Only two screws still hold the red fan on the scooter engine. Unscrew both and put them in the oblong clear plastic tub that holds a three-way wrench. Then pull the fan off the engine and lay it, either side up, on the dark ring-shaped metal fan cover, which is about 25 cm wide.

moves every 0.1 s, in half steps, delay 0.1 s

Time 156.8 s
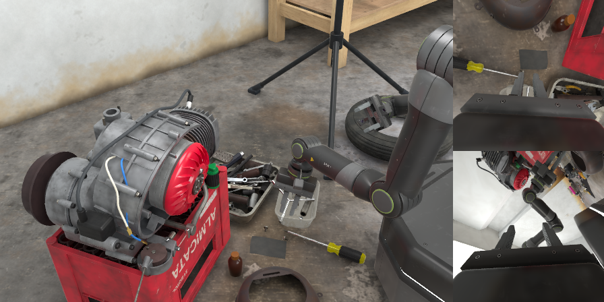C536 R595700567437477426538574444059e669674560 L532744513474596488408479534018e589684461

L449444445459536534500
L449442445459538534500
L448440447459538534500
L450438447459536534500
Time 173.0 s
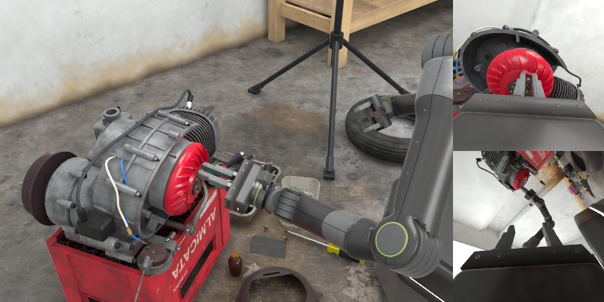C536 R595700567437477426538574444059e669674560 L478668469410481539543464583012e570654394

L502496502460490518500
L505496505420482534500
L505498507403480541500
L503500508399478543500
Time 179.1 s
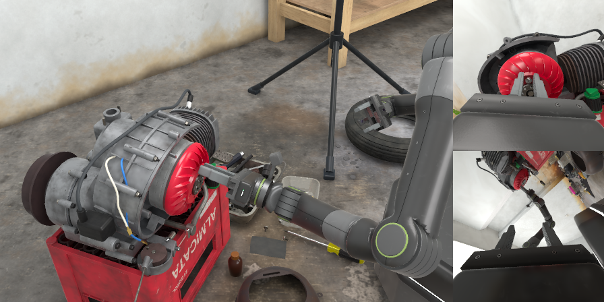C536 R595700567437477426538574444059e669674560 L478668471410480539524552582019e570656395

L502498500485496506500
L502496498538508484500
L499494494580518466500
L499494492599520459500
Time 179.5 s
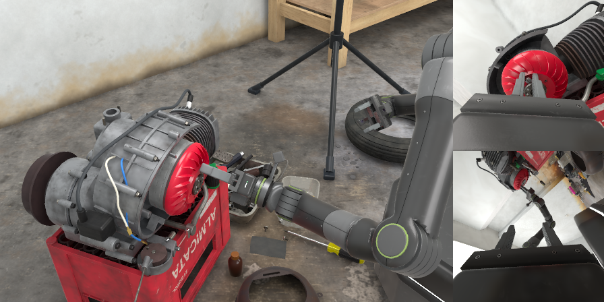C536 R595700567437477426538574444059e669674560 L479668471410480539518564575013e571656395

L499496492603520456500
L497498492603522456495
L497498492595520460510
L499498494559512475506
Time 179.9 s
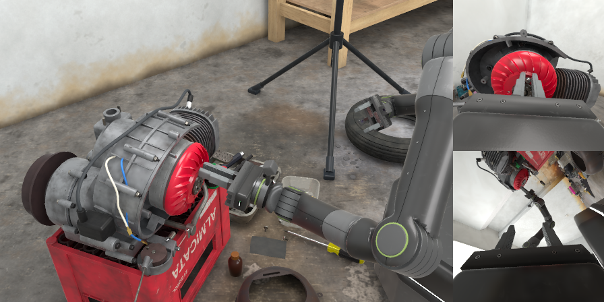C536 R595700567437477426538574444059e669674560 L478668470410481539541487590013e570655394

L500498498512502496500
L502496502458492518500
L503496506420482534500
L505498507403478543500
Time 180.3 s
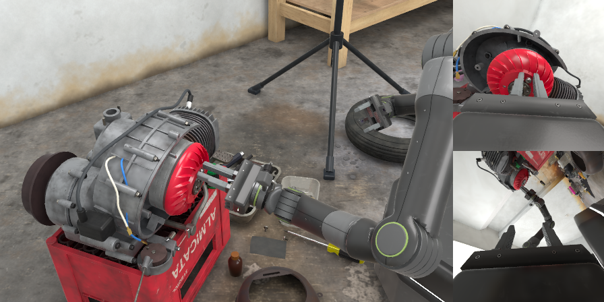C536 R595700567437477426538574444059e669674560 L478668469410481539543475587019e570654394

L505498507399478543500
L503500508399480541500
L503502508407482540500
L503502504443488525500
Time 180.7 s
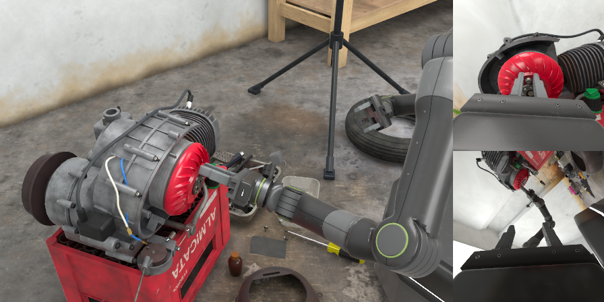C536 R595700567437477426538574444059e669674560 L478668471410481539524552582019e570656395

L502498500481494509500
L502496500
L502498500500500500500
hold
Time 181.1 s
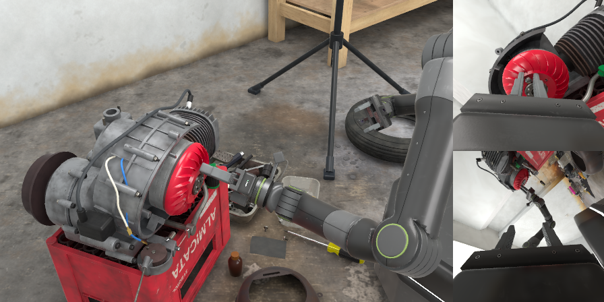C536 R595700567437477426538574444059e669674560 L479668471410480539512574567019e571657395

L500498500500500500489
L500498500498500500500
L502496500504502499500
L501494496542510484500
L501494494582516466500
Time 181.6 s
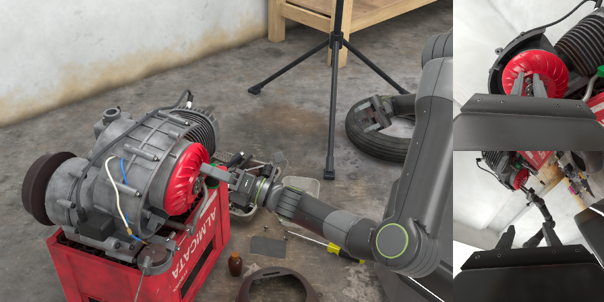C536 R595700567437477426538574444059e669674560 L479668471410480539515570570016e571656395

L499494492599520457500
L499496492601522457500
L499498492603520456495
L499498492595518460510
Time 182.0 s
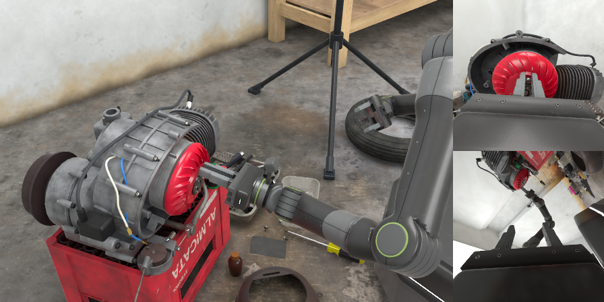C536 R595700567437477426538574444059e669674560 L478668470410481539540498592012e570655394

L499498494557512475507
L500498498512502496500
L502496502460492518500
L505496505420484534500
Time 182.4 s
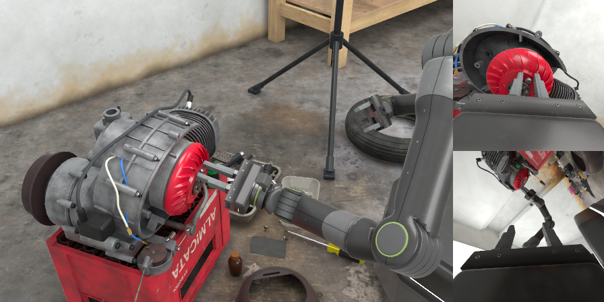C536 R595700567437477426538574444059e669674560 L478668469410481538543467584019e570654393

L505498507403480543500
L503500510399478543500
L503500508399478543500
L503500506407480540489
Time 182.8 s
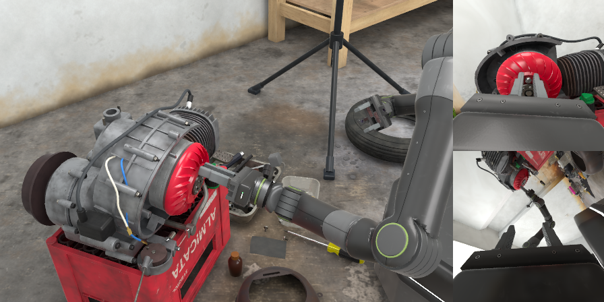C536 R595700567437477426538574444059e669674560 L478668471410480539527543586019e570656394

L503502504441488525500
L502498500485496506500
L501496496538508484500
L499494494580516466495
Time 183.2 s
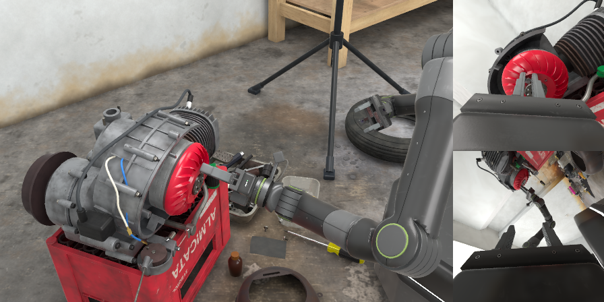C536 R595700567437477426538574444059e669674560 L479668471410481539515570570013e571656395

L499494492599520459500
L499496490603522456500
L499498490603522456500
L499500492595520460510
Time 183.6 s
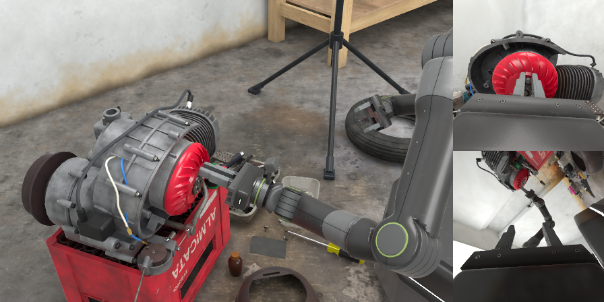C536 R595700567437477426538574444059e669674560 L478668470410481539540498592013e570655394

L499500494559512475506
L500498498511502494500
L502498502458490518500
L505496505420482534500
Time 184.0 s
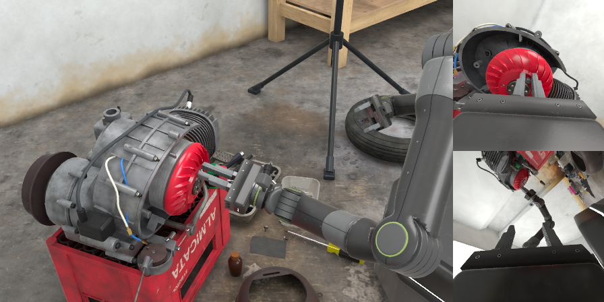C536 R595700567437477426538574444059e669674560 L478668469410481539543467584013e570654393

L505498505403478541500
L505500507397478544500
L503500508399480543500
L503500506407480540489
